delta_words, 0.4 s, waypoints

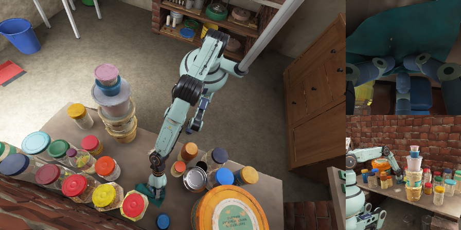R 40 956 56, 2 80 -61, 91 -27 -33, 15, tips 0 -21 147, 14 1 146, -10 6 145. Base. Camera 977, 11 86 50, 99 -13 0

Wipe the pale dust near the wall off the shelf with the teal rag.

R right 16 down 17 away 62 tipaway 1 tipright 2 close 15t500518493i479495490m516491490 B500500500
